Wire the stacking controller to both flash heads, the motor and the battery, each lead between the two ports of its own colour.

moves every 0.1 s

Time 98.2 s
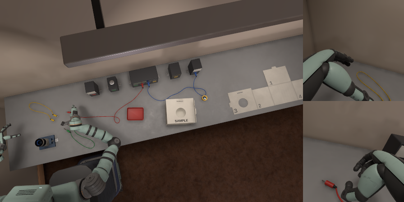C579 R352856298447585506511500599016t514519591i514559591m505537562e436845239 L273823264552562559575500434080t513510603i518411604m503411605e228813161

R488517502
R485522502
R485524502
R485523502
R488518502
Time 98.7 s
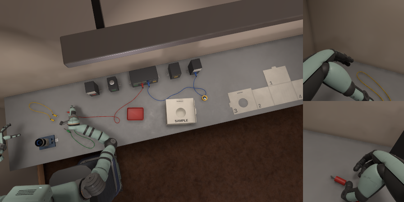C579 R344869300447585505511500599016t514519591i514559591m505537562e428848238 L272823264552562559575500434080t513510603i518411604m503411605e228813161

R492512501
R497505500
R500500499
hold
hold
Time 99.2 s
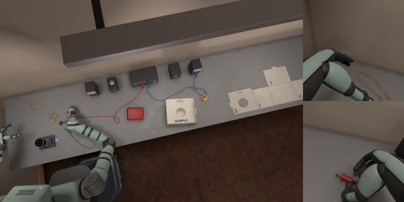C579 R341873300447585506511500599016t514519591i514559591m505537562e426849237 L272823264552562559575500434080t513510603i518411604m503411605e228813161

R500503499t500503500i500497500
R499507499t501505500i501495500
R499508500
R499507499i501495500
Rt500502500i500495500
